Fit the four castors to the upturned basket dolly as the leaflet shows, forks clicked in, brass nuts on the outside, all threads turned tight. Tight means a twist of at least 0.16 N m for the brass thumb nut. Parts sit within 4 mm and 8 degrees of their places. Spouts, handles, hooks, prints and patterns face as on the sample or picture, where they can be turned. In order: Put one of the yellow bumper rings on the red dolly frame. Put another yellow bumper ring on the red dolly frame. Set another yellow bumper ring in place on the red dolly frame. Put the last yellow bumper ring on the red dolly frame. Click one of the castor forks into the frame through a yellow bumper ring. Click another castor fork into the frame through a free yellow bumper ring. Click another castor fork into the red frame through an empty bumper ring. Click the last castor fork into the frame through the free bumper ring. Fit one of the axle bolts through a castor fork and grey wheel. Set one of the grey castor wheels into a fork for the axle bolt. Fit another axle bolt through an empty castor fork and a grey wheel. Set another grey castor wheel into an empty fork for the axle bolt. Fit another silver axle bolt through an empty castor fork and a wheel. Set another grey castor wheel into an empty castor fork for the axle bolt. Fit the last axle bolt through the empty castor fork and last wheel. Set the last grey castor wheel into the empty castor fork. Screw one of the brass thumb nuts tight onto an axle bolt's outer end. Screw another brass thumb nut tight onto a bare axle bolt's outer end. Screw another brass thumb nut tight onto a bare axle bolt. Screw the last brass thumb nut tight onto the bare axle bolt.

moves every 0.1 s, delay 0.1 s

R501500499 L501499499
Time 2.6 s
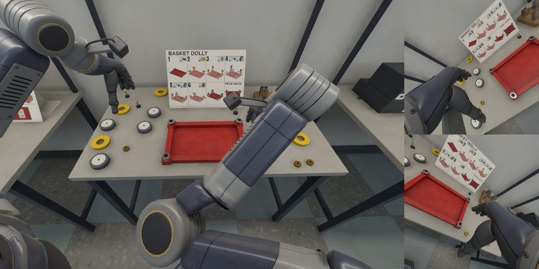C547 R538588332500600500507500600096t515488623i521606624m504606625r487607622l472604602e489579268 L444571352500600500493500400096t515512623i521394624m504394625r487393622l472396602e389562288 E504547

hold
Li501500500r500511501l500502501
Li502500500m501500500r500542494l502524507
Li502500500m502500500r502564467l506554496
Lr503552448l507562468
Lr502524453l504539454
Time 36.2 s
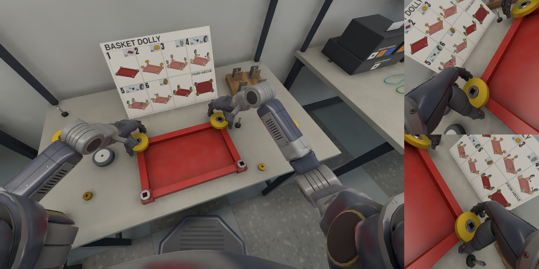C557 R520640357500600501426499567090t515494624i524599625m506599625r490540566l479539559e581615281 L439639331501600500479500402089t515506624i524401625m507401626r490460566l479461558e385596242 E500557

R500493499e504495505 L501493499l500500501
R502487499 L499486499
R507481499 L495477500e492486504
R514477499 L488470501e489480503
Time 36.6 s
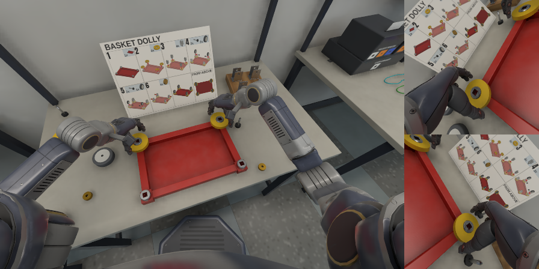C557 R521636357500600501426500567090t515494624i524599625m506599625r490540566l479539559e583614283 L438635331501600500479500402089t515506624i524401625m507401626r490460566l479461559e384595243 E500557

R523475498 L480466502e488477499
R533477498t500498500i500503500m500502500 L472466502t500502500i500497500m500497500
R541481498 L464469503
R546486497 L458476504i500498500
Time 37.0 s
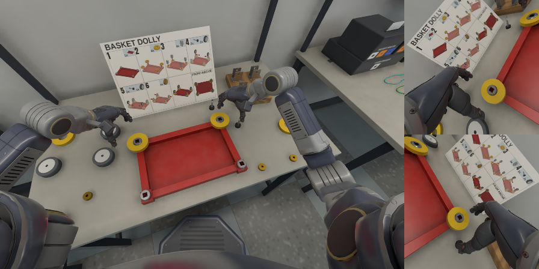C557 R532626357500600501426499567092t515493624i524601625m506600625r490540566l479539559e587611283 L428621332501600500479500402092t515507624i524399625m507400626r490460566l479461559e380585242 E500557

R549490498 L455483505500500501500
R550494498 L453490505e497489490
R550498498 L450495506
R549500497 L448498506
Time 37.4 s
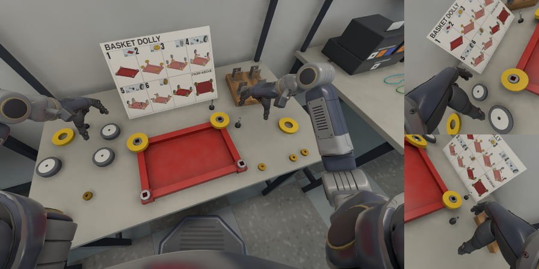C557 R553622356500600501426499567094t515492624i524602625m506601625r490540566l479539559e594610278 L408614335501600500479500402094t515508624i524398625m507399626r490460566l479461559e378579237 E500557

R549503497e514494489 L448500505
R549507498 L450502505
R548512498 L451504505e499498506
R544516498499500500500 L454511505500500501500e499500508
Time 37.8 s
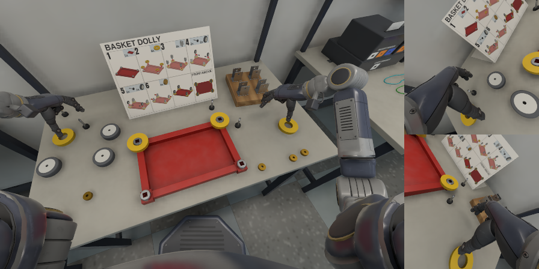C557 R574625356500600501426499567094t515492624i524602625m506601625r490540566l479539559e600609273 L385615337501600500479500402094t515508624i524398625m507399626r490460566l479461559e378579236 E500557

R540520498 L457519505e501506509
R533521498 L461527504e503511510
R524519498 L466532503e503510511
R515515499 L472532502500499501500
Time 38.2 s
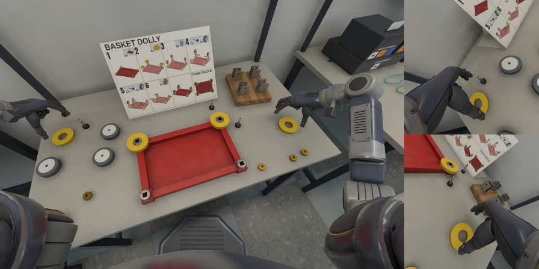C557 R590633355500600500426500567094t515492624i524602625m506601625r490540566l479539559e602608269 L367624339501600500479500402094t515508624i524398625m507399626r490460566l479461559e378581240 E500557

R507511499 L480529501
R502506499 L488522500
L495513500
L499506499
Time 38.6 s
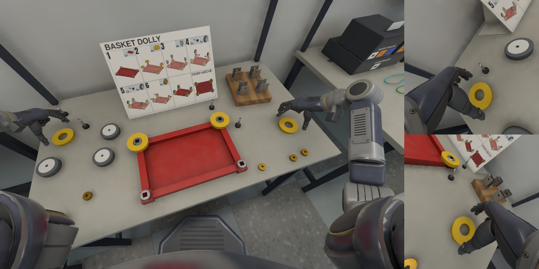C557 R593637355500600500426500567094t515492624i524602625m506601625r490540566l479539559e602609268 L359636340501600500480500402094t515508624i524398625m507399626r490460566l479461559e380585244 E500557

R500500499 L500502499500500501500
hold
hold
hold
hold
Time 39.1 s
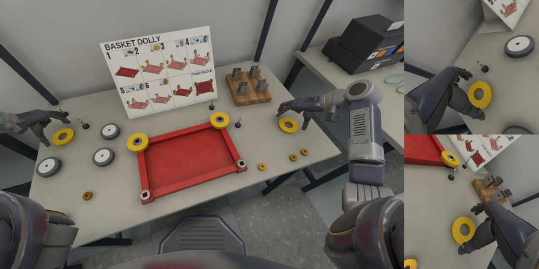C557 R593637355500600500426500567094t515492624i524602625m506601625r490540566l479539559e602609268 L359637340500600500480500402094t515508624i524398625m507399626r490460566l479461559e380586244 E500557

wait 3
R501504499 L500503499
R502509500 L500508500
R502514500 L501514500
R502516500 L501516500501501500500
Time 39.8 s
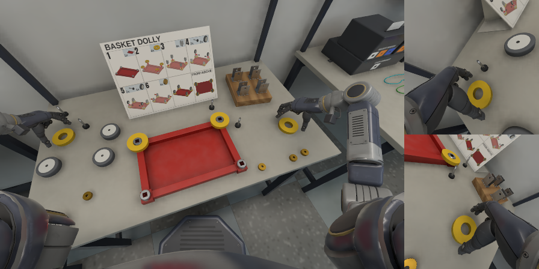C557 R594640355500600500426500567094t515492624i524602625m506601625r490540566l479539559e601609268 L358639341500600500480500402094t515508624i524398625m507399626r490460566l479461559e380587244 E500557

R501514500 L500514499
R500509499 L500510499
R500505499 L501505499
L500501499
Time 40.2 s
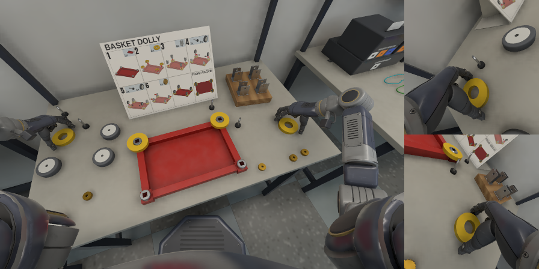C557 R594646355500600500426500567094t515492624i524602625m506601625r490540566l479539559e600611268 L359645341500600500479500402094t515508624i524398625m507399626r490460566l479461559e382590245 E500557

hold
Rt500505500i500495500m500496500 Lt500495500i500505500m500503500
Rm500495500 Li500506500m500504500
Rt500505500i500495500m500495500 Lt500495500m500504500
Rt500505500i500495500m500494500 Lt500496500i500505500m500504500
Rt500505500i500495500m500494500 Lt500495500i500505500m500504500
Rt500505500i500495500m500494500 Lt500495500i500505500m500505500
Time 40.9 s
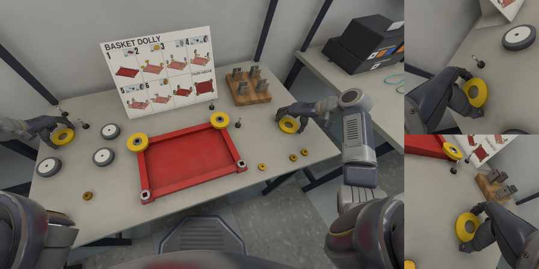C557 R594646356500600500426500567082t515498624i524595625m506596625r490540566l479539559e600611268 L358645341500600500479500402083t515502624i524405625m507403626r490460566l479461559e382591245 E500557

Rt500505500i500495500m500495500 Lt500495500i500505500m500505500
Rt500505500i500495500m500494500 Lt500495500i500505500m500505500
Rt499500500i500495500m500500501 Lt500501500i500501500m500505500
Rt500505500i500498500m500498500 Lt500501500m500505500
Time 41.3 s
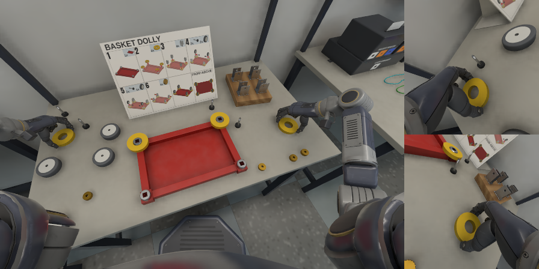C557 R594646356500600500426500567073t515503624i524589625m506592625r490540566l479539559e600611268 L358645341500600500479500402073t515497624i524410625m507409625r490460566l479461559e382591245 E500557

Rt500514500i499495500m500494500r500500498l500501498 Lm500505500
Rt501523499i499492500m500490499r500500497l501500497 Lm500505500
Rt501524499i499490500m500489499 Lt500491500i500504500m500503499
Rt502524499i499487500m500487499r500500497l501500497 Lt501482500i500508500m500506499r500500497l501500498
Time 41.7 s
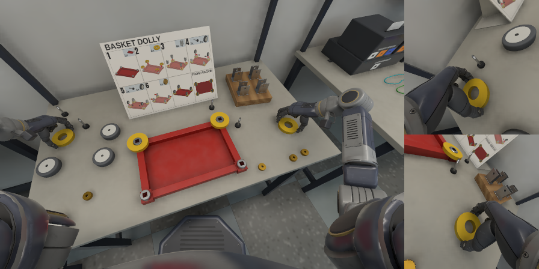C557 R594646356500600500426500567070t515505624i524589625m506591625r490540564l479539557e600611268 L358645341500600500479500402073t515499624i524410625m507413626r490460566l479461559e382591245 E500557

Rr500500497 Lt501475499i499511500m500509498
Rl500500498 Li499511500r500500497l501500497
Rr500500497l500500498 Lt501476499i499513500m499512498r500500497l501500497
hold
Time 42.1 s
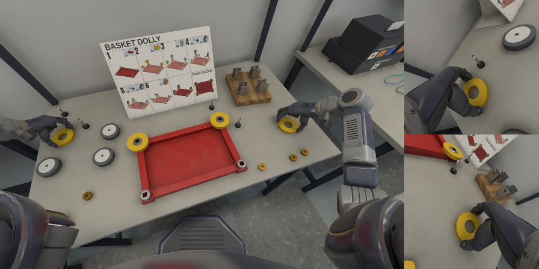C557 R594646356500600500426500567070t515505625i524588625m506591625r490540561l479539554e600611268 L358645341500600500479500402069t515496624i524411625m507413625r490460563l479461557e382591245 E500557

Lr500500497l500500498
Rr500501498l500501498 Lr500500497l500500498
hold
R501500499 Lr500499497l500499498
Rr500501498l500501499
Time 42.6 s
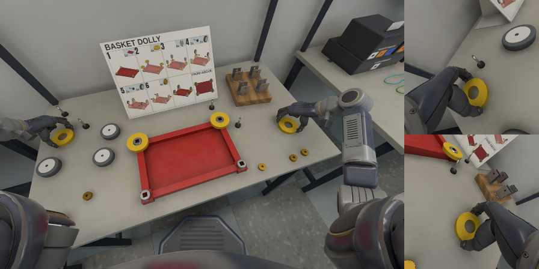C557 R594646356500600500426500567070t515505625i524588625m506591625r490541558l479540552e600611268 L358645341500600500479500402069t515496624i524412625m506413625r490460559l479461553e382591245 E500557

hold
Lr500499499l500499499
Rr499502499l500501500
hold
R501499499 L501497499r499499499l500499499
R501496499 L501494499
R500489498 L501489499e496493499
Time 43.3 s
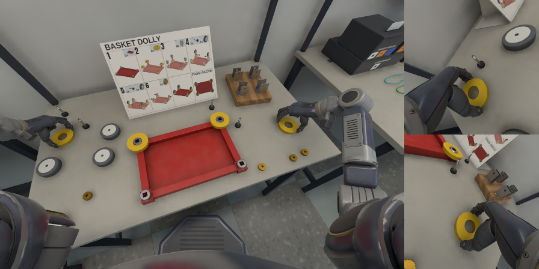C557 R594646356500600500426500567070t515505625i524588625m506591625r490543556l478542551e600611268 L359645341500600500479500402069t515496624i524412625m506413625r490458557l478459551e382591245 E500557

R498480497500499500500 L502483498500501500500e495490498
R493473493500497500500 L507478495500504500500e496491496
R487468488500496500500 L514475491500508500500e497492493
R480466482500494500500 L520474487500512500500e497493490
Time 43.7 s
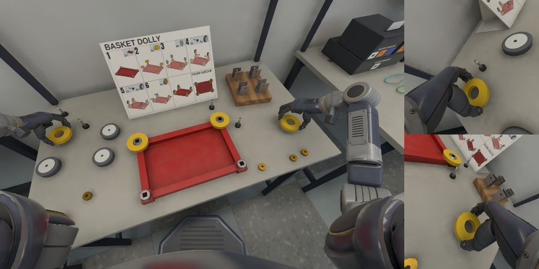C557 R592638354500600500425500566070t515505625i524588625m506590625r490543556l478542551e601610268 L360639340500600500476500403069t515496624i524412625m506413625r490458556l478458551e380587243 E500557

R475464478500491500500 L526476483500515499500e498494488
R470466474500490500500 L530477481500517499500e499496488
R467471472500490501500 L531477481500518500500e499495489
R465480470499490501500 L532478480500519500500e498494491
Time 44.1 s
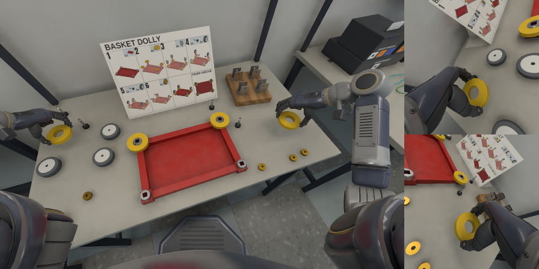C557 R582623345501600501417500556070t515505625i524588625m506590625r490543556l478542551e602609267 L370628333500600500456500410069t515496624i524412625m506413625r490458556l478458551e380585238 E500557

R463487468499490500500 L532478480500519500500e498493492
R461494467500490500500e498505490 L532480480500518499500e499495494
R460498466500490501500e500504487 L532484480500518499500e500497494
R460503465499490501500e500504487 L534489479500519500500e501499495
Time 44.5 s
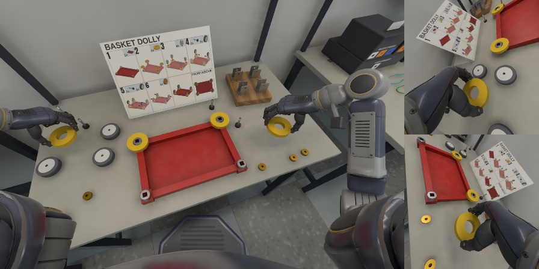C557 R566617332501600501410500543069t515505625i524588625m506590625r490543556l478542551e601612264 L384619325500600501433500426069t515496624i524412625m506413625r490458556l478458551e379582233 E500557

R460507465499490501500e498506487 L536493478499518500500e501501495
R461511467500490501500e491510488 L537497478499518500500e502503495
R463515469500490501500 L537499478500519499500e502504495
R469517474500492500500 L536499477500518499500
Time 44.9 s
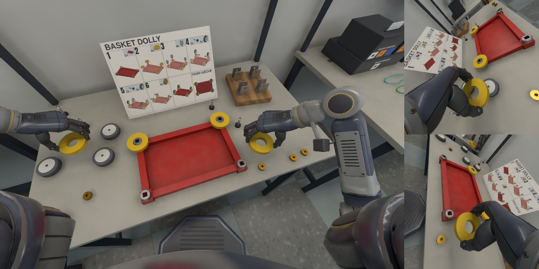C557 R548620317500600500404500529069t515505625i524588625m506590625r490543556l478542551e599615258 L399616316499600500415500447069t515496624i524412625m506413625r490458556l478458551e380583231 E500557

R477518480500494500500 L536499477500518500500
R486516487 L537499477500518500500
R494511494500498501500 L537500477500518500500e501502501
R499506498 L537501477499519500500e500501503
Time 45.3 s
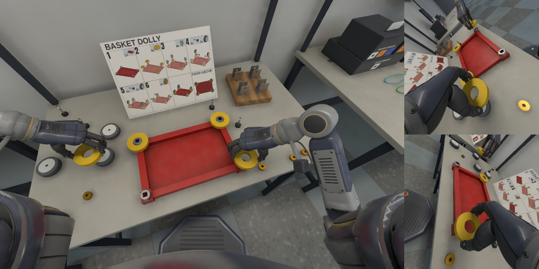C557 R537627309500600500402500520069t515505625i524588625m506590625r490543556l478542551e591621252 L415616306500600501404500473069t515496624i524412625m506413625r490458556l478458551e381585229 E500557

R501503499 L537502478499518499500e500503505
L537504478500518499500e501505506
L536506477500518500500e501506508
L535508477500518500500e501506511
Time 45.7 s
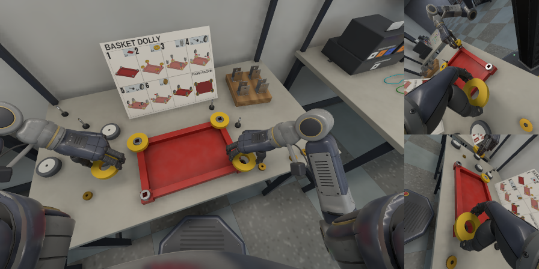C557 R537629308500600500402499519069t515505625i524588625m506590625r490543556l478542551e590622251 L431617297500600500400500501069t515496624i524412625m506413625r490458556l478458551e381586231 E500557

L535508478500519499500e501507514
L534509479500518500500e501507517
L533510479500516500500e502507519
L528512482500514500500e502508517
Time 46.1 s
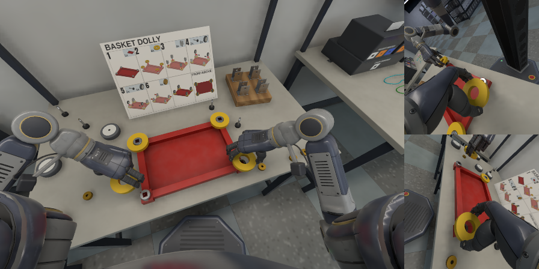C557 R537629308500600500402499519069t515505625i524588625m506590625r490543556l478542551e590622251 L444621288500600500403500525069t515496624i524412625m506413625r490458556l478458551e382589237 E500557

L521513487500511499500e503508513
R500499499 L513512492500506499500
L506509496500503500500
L502505498
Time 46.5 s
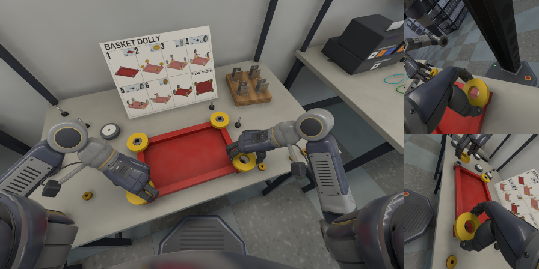C557 R537629308499600500402499519069t515505625i524588625m506590625r490543556l478542551e590622251 L456627282500600500410500543069t515496624i524412625m506413625r490458556l478458551e383592242 E500557

L500502499
hold
hold
hold
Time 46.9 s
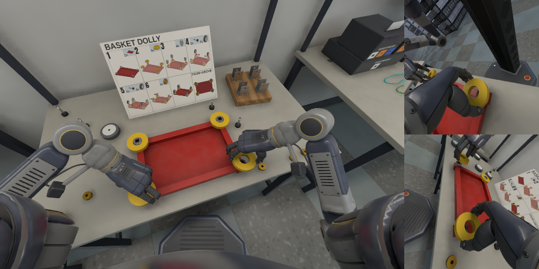C557 R537629308499600500402499519069t515505625i524588625m506590625r490543556l478542551e590622251 L456628281500600500410500545069t515496624i524412625m506413625r490458556l478458551e383593242 E500557

hold
hold
L500500499
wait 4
Rt500524498m501488499
Lm500511499r500499500
hold
hold
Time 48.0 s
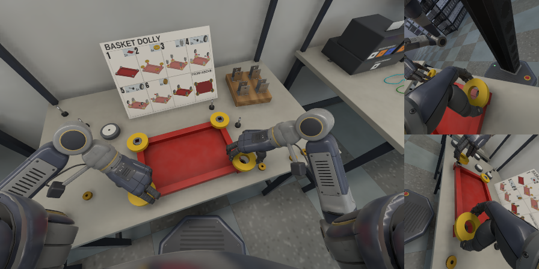C557 R537629308499600500402499519069t515505624i524588625m506591625r490543556l478542551e590622251 L456629281500600500410500545069t515496624i524412625m506413625r490458556l478458551e383593242 E500557

R500502499 L500502500
R500506499500500499500 L500506500499500500500
R500510499 L499510499
R500513500 L499513499499500501500
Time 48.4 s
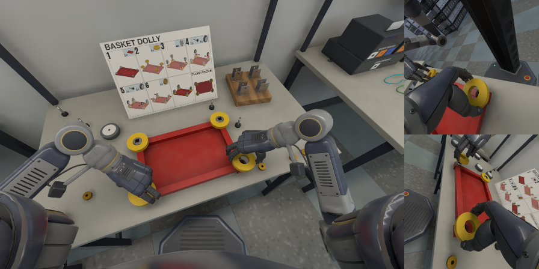C557 R536630308500600500402500519069t514505624i524588625m506591625r490543556l478542551e589623250 L456630282500600499410500545069t515496624i524412625m506413625r490457556l478458551e383593242 E500557

R500513500t502524498i498488500 L500513499
R500512499 L500512500
R500511499 L500510499
R501509499 L500509499
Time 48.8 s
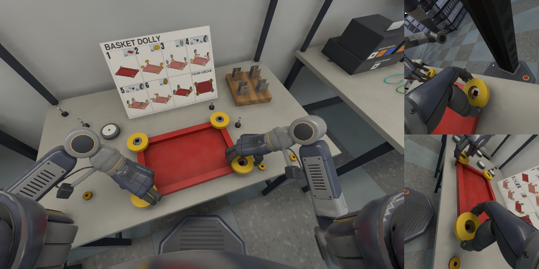C557 R536636309500600500402500519070t515505624i524588625m506591625r490543556l478542551e586625246 L455636282499600498410500545069t515496624i524412625m506413625r490457556l478458551e384595241 E500557

R501506499 L500506499
R500504499 L500504499
R500502499
hold
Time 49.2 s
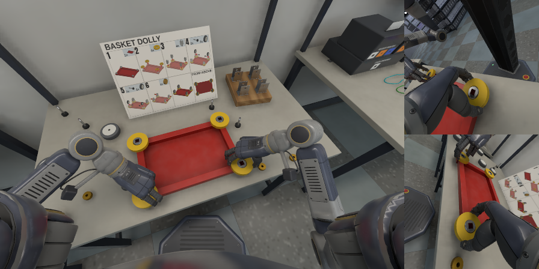C557 R536639309500600500402500519070t515505624i524588626m506591625r490543556l478542551e583626244 L455639281499600498410500545069t514496624i524412625m506413625r490457556l478458551e385596240 E500557

hold
L501499500
hold
hold
hold
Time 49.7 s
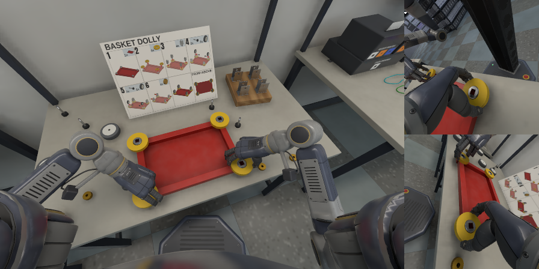C557 R536639309500600500402500519070t515505624i524588626m506591625r490543556l478542551e583626244 L456639282499600498410500545069t514496624i524412625m506413625r490457556l478458551e385596240 E500557

Rt501512500i499494500m500494500 Lt501488500i499506500m500506500
Rt500499500i500499500m500499500 Lt501500500i500500501m500501500
Rt500499500i500502500m500501500 Lt500502500i500498500m500499500
Rt500498500i500503500m500503500 Lt500503500i500497500m500497500
Rt500497500i500504500m500504500 Lt499503500i500496500m500496500
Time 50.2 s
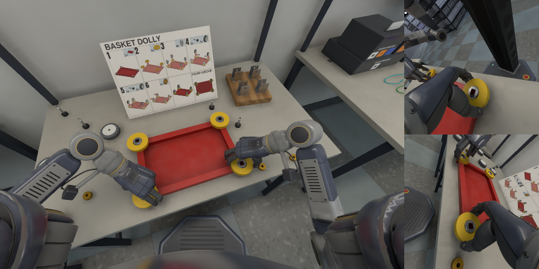C557 R536639309500600500402500519073t515502624i524590625m506592625r490543556l478542551e583626244 L456639282499600498410500545073t515499624i524410626m506412626r490457556l478458551e385596240 E500557

Rt500492500i500508500m500508500r500499502l500499501 L500500499t500507500i500492500m500491500r500501502l500501501
Ri500509500m500506500r500500504l500500503 Lt500505500i500493500m500491500r500502504l501503503
Ri500506500m500503500r500499503l500499504 Lr500501503l500501504
Rt500499500i500501500r500498506l501497504 Lr500501506l501501503
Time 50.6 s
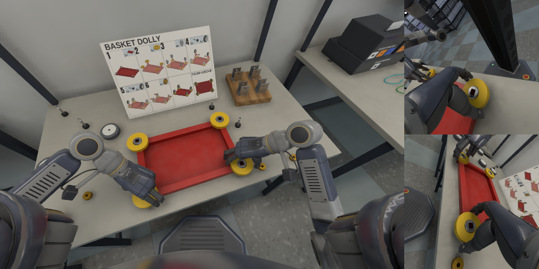C557 R537639309500600500402500519089t515495624i524599626m506599625r490542559l478541553e583626244 L455639282499600498410500545088t515505624i524402626m507403626r490459559l478460553e385596240 E500557

Rl501498505 Ll500499504
Rr500500503 Lr500501505l501501505
Rr500500502 Lr500500502
Rr500500502l501500502 Lr500500502
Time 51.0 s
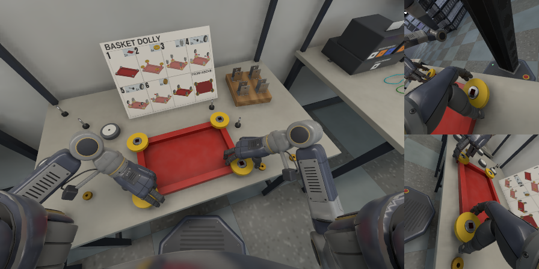C557 R536639309500600500402500519089t515494624i524598626m506599625r490541564l478539558e583626244 L455639282499600498410500545089t515505624i524401625m507401626r490460565l478461558e385596240 E500557

hold
Rr500500502
R500497499 L500494499
R500493499 L500485499
R501486501500501500500 L500479499
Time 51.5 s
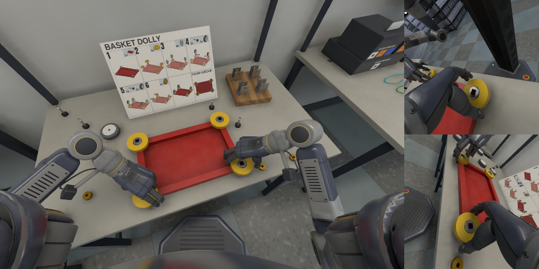C557 R536638309500600500402500519089t515494624i524598626m506599625r490541566l479539560e584626245 L455637282499600498410500545089t515505624i524401626m507401626r490460566l479461559e385596240 E500557

R503478505500503500500 L501477499
R505472512500505500500 L501482499
R508469520500509500500
R511468529500512500500t500509500i500492500m500492500e524478533 L500498499
